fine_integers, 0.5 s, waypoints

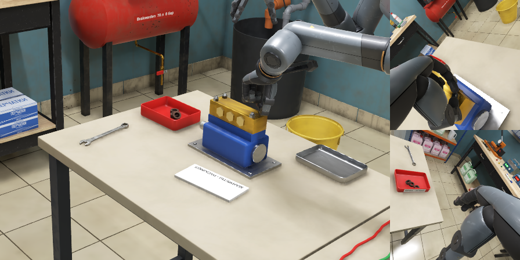R 479 -175 263, 0 0 -100, 100 0 0, 96, tips 17 -13 122, 29 106 123, 6 107 125, -18 107 121. L 478 255 144, -1 0 -100, -36 93 1, 0, tips 15 -33 107, 25 -57 109, 6 -44 67, -13 -41 59. Base. Camera 634 1745 787, 0 -90 -43, -100 -3 5
47889,-17520,26338,22212,22206,22,9600,1686,-1269,12194,2906,10595,12350,560,10699,12462,-1797,10678,12109,47809,25454,14371,5679,-30820,-98,41,1531,-3344,10707,2481,-5656,10887,560,-4412,6678,-1328,-4053,5943,0,0,0

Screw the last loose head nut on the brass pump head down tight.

48002,-17524,26270,22218,22215,-3,9600,1682,-1267,12195,2905,10594,12351,560,10697,12462,-1797,10677,12109,47980,25524,14240,4248,-31019,18,743,1501,-2813,10690,2545,-6160,10877,560,-4414,6871,-1321,-4052,6013,4,19,1
